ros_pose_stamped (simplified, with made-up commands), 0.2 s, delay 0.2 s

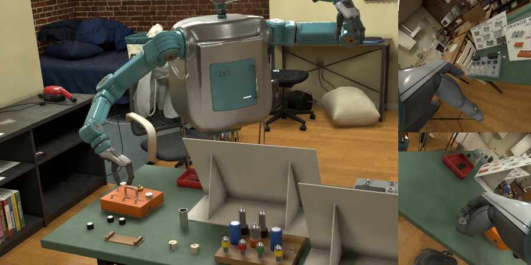R 170 -499 27, 0 -1 -100, 74 67 -1, 16, tips 15 32 124, 25 61 125, 6 65 125. L 415 315 492, 0 0 -100, -100 0 0, 96, tips 15 12 123, 21 -106 124, 4 -106 125. Base. Camera 1996 -953 807, -88 37 -31, 41 91 -6
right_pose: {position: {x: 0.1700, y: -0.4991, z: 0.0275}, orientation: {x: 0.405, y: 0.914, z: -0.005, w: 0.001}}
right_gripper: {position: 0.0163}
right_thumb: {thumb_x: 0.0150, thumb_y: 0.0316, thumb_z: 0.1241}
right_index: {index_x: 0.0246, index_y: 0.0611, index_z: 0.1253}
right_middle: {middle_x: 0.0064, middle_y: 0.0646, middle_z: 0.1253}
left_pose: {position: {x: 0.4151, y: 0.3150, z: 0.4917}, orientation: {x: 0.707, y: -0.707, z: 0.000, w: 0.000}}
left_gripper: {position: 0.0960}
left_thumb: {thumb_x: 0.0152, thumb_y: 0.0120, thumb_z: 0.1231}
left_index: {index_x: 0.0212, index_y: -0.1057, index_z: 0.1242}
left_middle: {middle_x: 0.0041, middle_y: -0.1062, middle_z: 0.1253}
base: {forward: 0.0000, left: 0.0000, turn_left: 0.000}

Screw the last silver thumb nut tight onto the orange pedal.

right_pose: {position: {x: 0.1700, y: -0.4992, z: 0.0478}, orientation: {x: 0.405, y: 0.914, z: -0.005, w: 0.000}}
right_gripper: {position: 0.0012}
right_thumb: {thumb_x: 0.0155, thumb_y: 0.0427, thumb_z: 0.1211}
right_index: {index_x: 0.0232, index_y: 0.0555, index_z: 0.1234}
right_middle: {middle_x: 0.0063, middle_y: 0.0587, middle_z: 0.1232}
left_pose: {position: {x: 0.4149, y: 0.3153, z: 0.4917}, orientation: {x: 0.707, y: -0.707, z: 0.000, w: 0.000}}
base: {forward: 0.0001, left: 0.0000, turn_left: 0.000}
